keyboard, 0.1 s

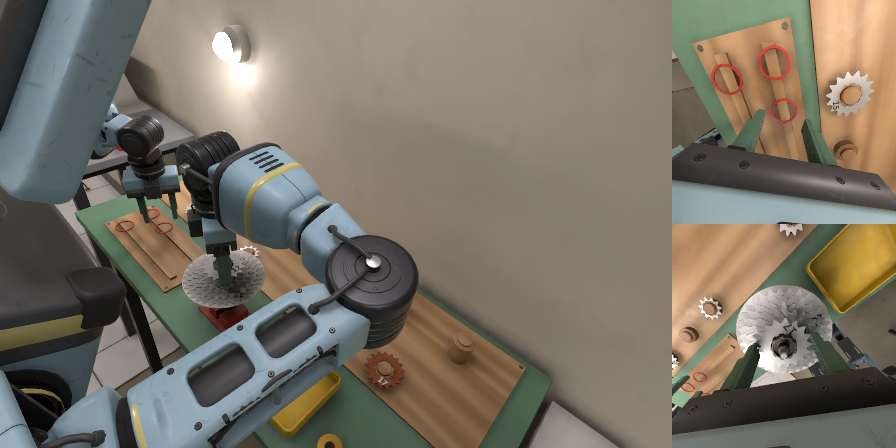R -155 500 494, 0 100 0, 32 0 -95, 72. L -368 602 738, 1 100 0, 93 -1 36, 52. Base. Camera 652, 6 62 78, 100 -10 0

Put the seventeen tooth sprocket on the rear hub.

R> x13 L> f2
